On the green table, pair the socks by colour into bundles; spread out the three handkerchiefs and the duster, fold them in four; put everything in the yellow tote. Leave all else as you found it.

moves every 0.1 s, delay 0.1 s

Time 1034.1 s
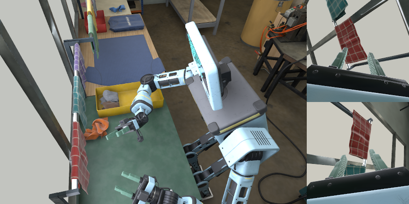C549 R459701372447457427573434486061e498729488 L470704325409466524458570443054e587760301

R497503495488502490500 L499499493517498503500
R498503495488502490500 L499500494517498503500
R499505495488502491500 L499500494517499503500
R499505496488503492500 L499500495517499503500
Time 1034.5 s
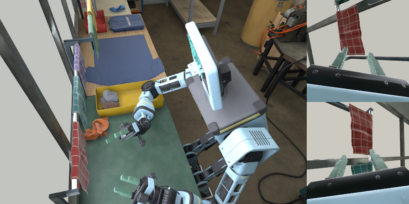C549 R457702370437454437561421497061e500736480 L470704322410458512457581461054e583770317

R499499501504499503500 L499500498500500500500
hold
L499500499
R501500498501500500500
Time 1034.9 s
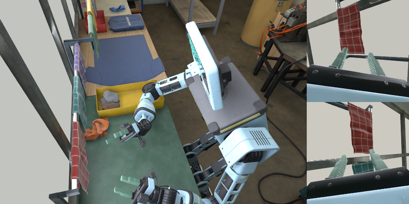C549 R457702370437453438561421498061e501737480 L470704322410457511457582462054e583770317

hold
hold
hold
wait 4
L500498502
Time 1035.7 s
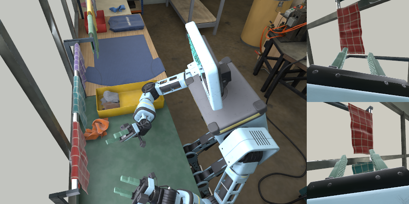C549 R457702370437454437561421497061e501737480 L470704321410457511456582462054e583770317

L500495506500501502500
L499491512500504503500
L498487518500506504500
L500482523500507506500
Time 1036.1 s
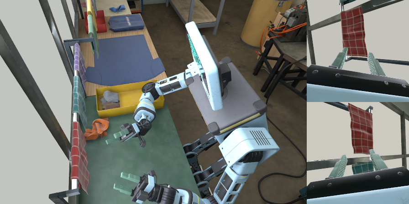C549 R457702370437454437561421497061e501737480 L470701325412455515453580463054e582770316

L502479529500509507500
L503478532500510508500
L504478534501511508500
L506479534501511507500
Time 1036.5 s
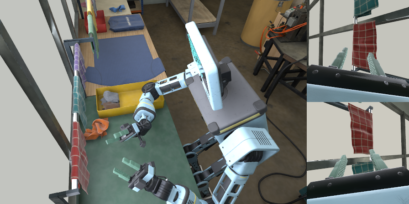C549 R458702370437454437561421497061e501737480 L470693338420446526440575471054e577765311

L498503501500501499500
hold
L499501500500500500500
hold
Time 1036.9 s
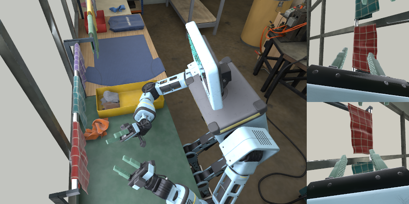C549 R458702370437454437561421497061e501737480 L470692338420446526440575471054e577765310

hold
R499500499 L499500499
R499494499e509511496 L500494499e499499508
R500485499e519516491 L500485499e497495516
R500477501500500501500e522510489 L500476501500500501500e494490525
